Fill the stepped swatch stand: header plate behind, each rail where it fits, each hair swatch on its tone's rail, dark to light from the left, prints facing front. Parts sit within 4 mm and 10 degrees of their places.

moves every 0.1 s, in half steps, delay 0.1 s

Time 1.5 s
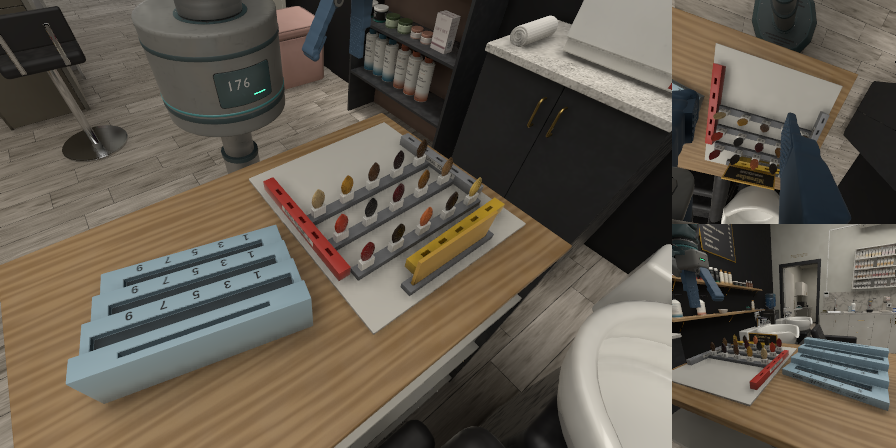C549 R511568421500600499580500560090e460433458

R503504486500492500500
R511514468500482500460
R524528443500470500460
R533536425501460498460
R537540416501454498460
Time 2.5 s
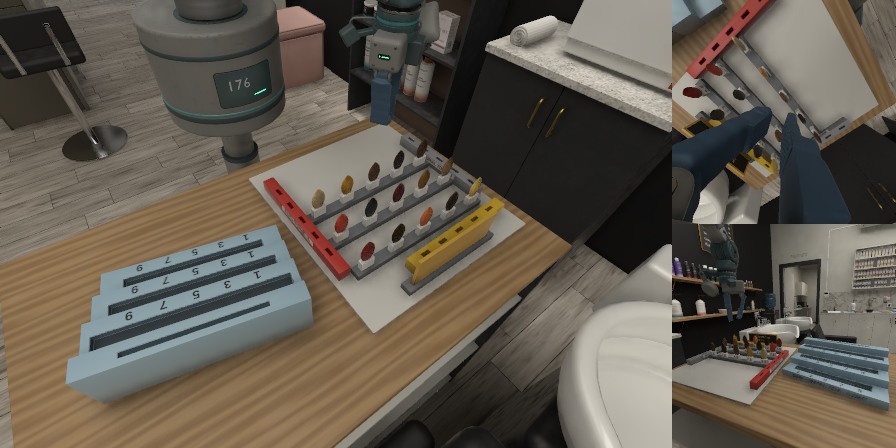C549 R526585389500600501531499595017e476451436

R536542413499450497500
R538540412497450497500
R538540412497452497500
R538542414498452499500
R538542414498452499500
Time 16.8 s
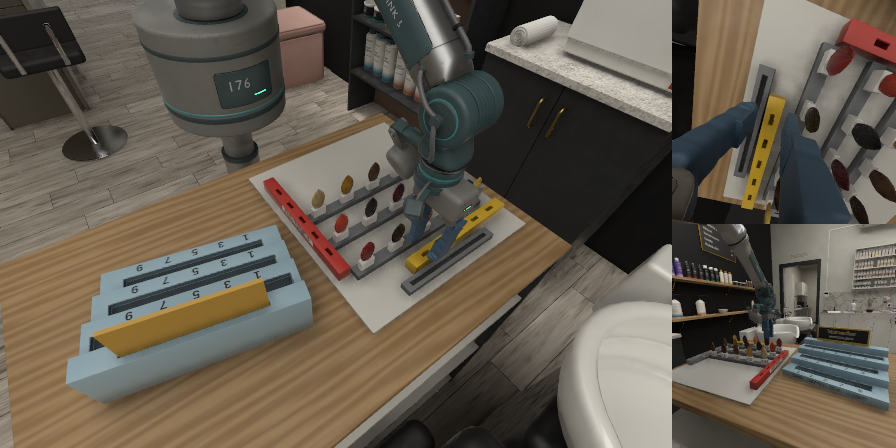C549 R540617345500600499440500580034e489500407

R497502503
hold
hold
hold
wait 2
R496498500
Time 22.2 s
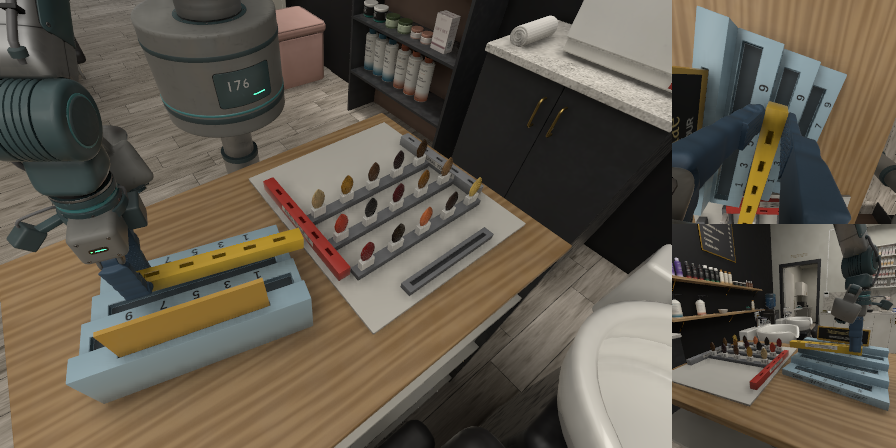C549 R428607318494600497461500592025e429480392

R465514496499502502500
R485506500
hold
hold
hold
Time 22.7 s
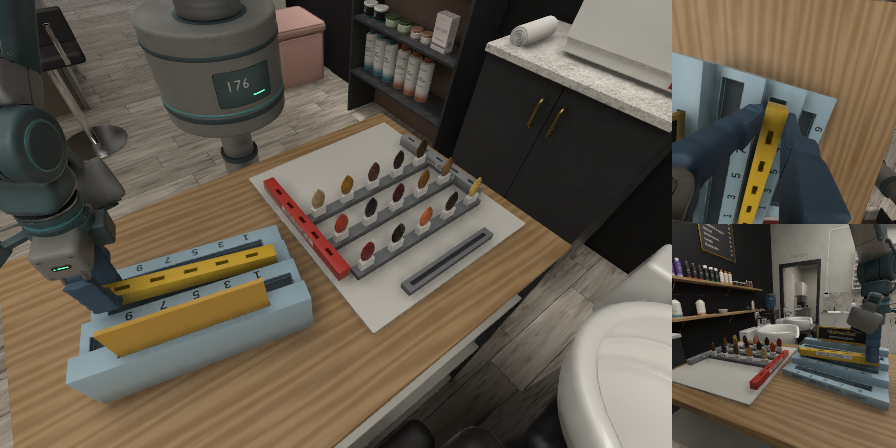C549 R419611316493600497463500593025e424484390

hold
R503496503501500498500
R505496504
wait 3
R499498502
R499500502
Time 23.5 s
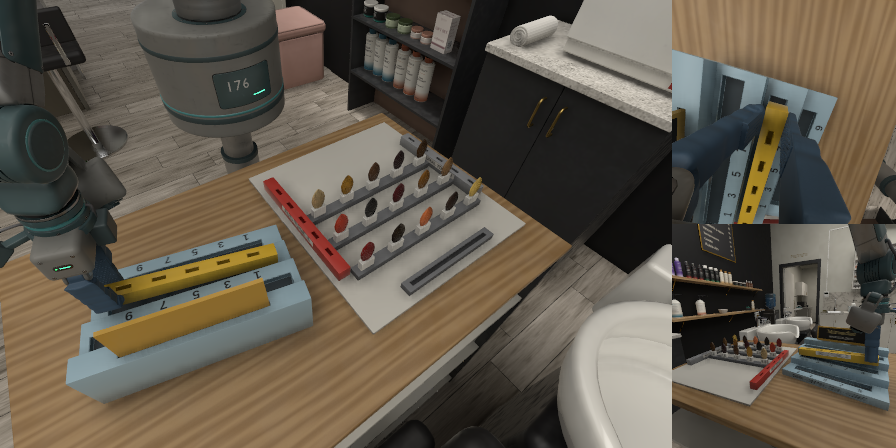C549 R419611316493600497463500593025e425484390

R499504502
R499506502
R501508503
R501508503
R501506503
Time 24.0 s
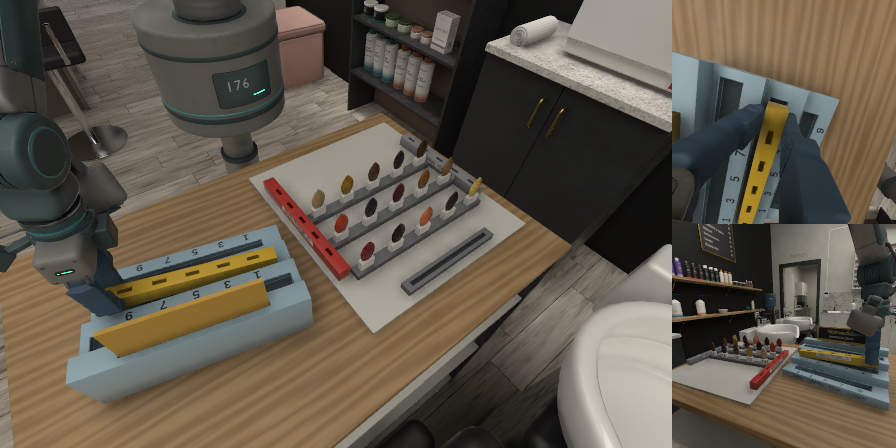C549 R419613316493600497463500593025e424486389

R501506503
hold
R501500503
hold
hold
hold
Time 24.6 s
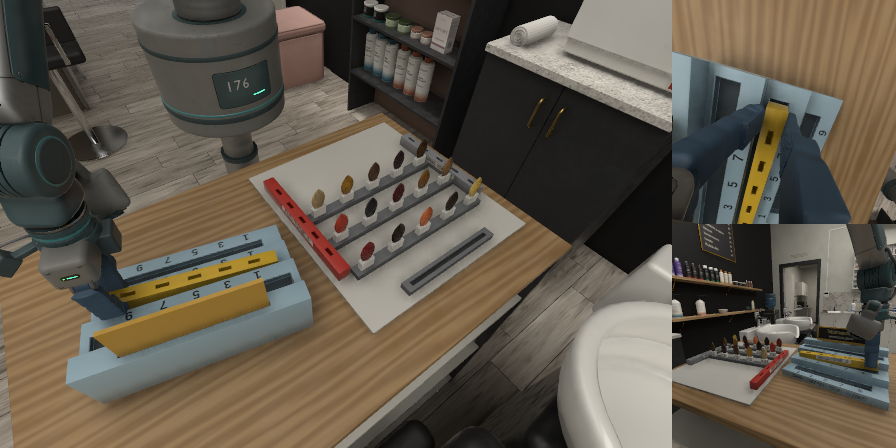C549 R419615316493600497463500593025e424487389

R500496504499500502510
R500496504499500502507
hold
hold
hold
hold
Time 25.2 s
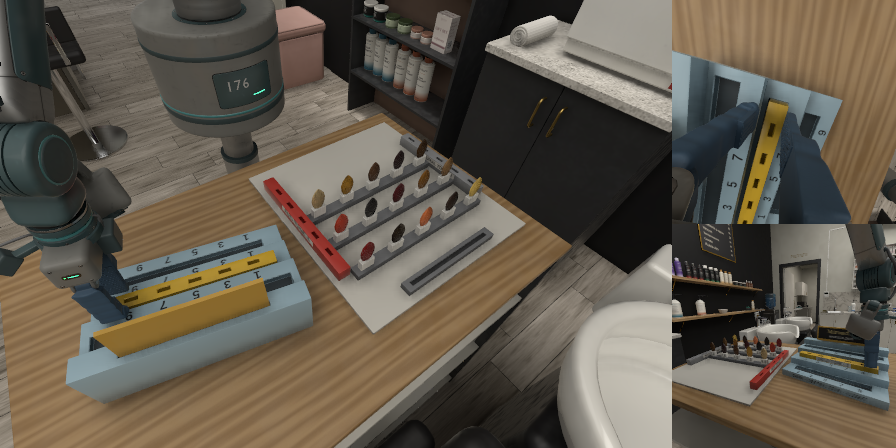C549 R419615316493600497463500593032e425487389

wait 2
R508484506500498500500
R519468512500494500503
R547452523501484498500
R572444536501476498500
R587440542500474500500
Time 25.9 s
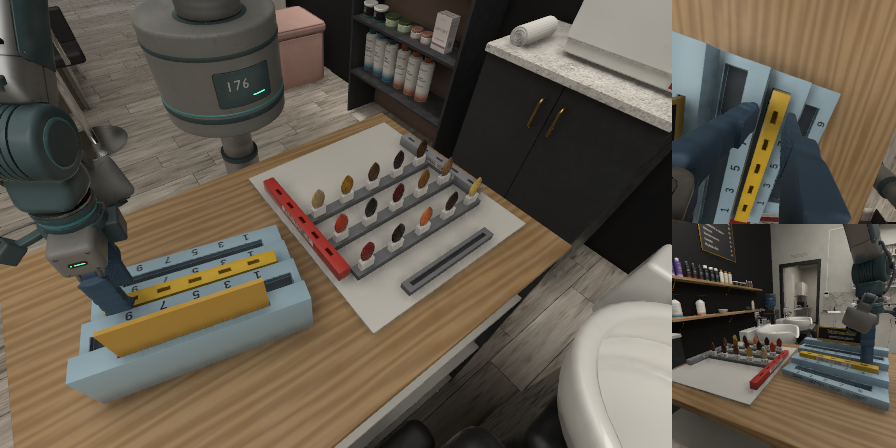C549 R424610318493600497458500591033e427482391

R588440545500472500500
R588440545503472499500
R588444545503472497500
R593460547503470497500
R599480549501468498500
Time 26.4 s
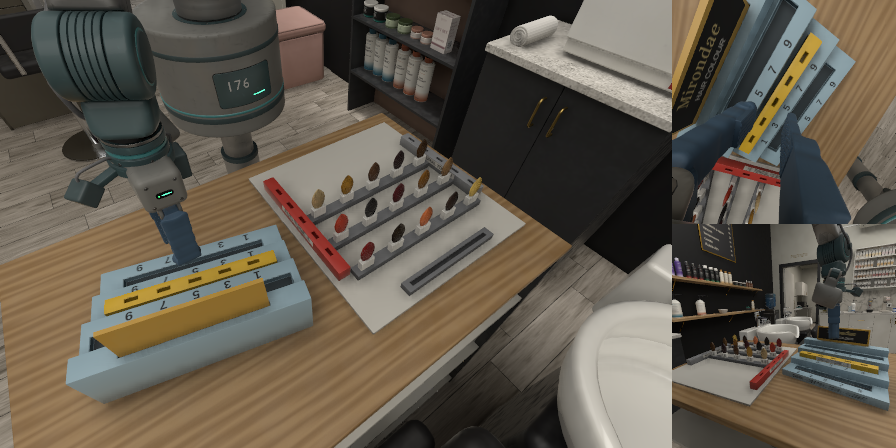C549 R447594329495600495436500577035e439466402

R602498551501466498500
R601508550503466499500
R601512550503468499500
R601512550503468499500
R601512550501466498500
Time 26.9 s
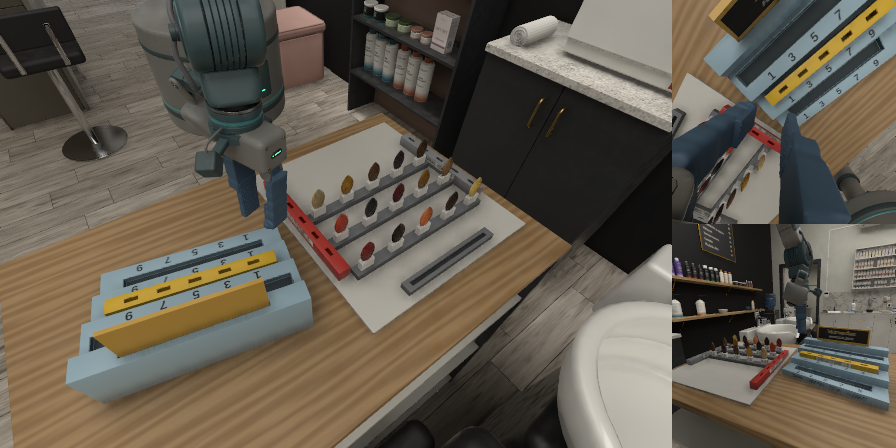C549 R474594342497600495416500554035e453463408

R601512550502466496500
R602512551502468496500
R602512551503468499500
R601512550503468499500
R601512550501468498500
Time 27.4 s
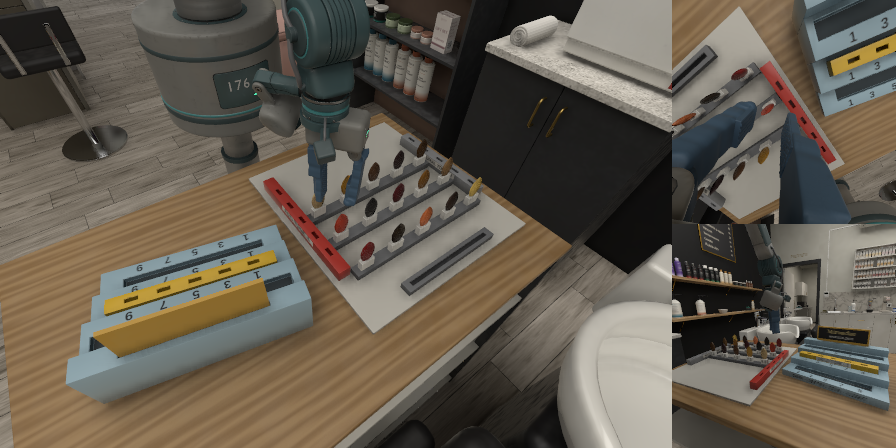C549 R502598355498600496403499525035e468465413

R599512549501466498500
R599512549501466498500
R599512549503468499500
R601512550503468499500
R601512548501468498500
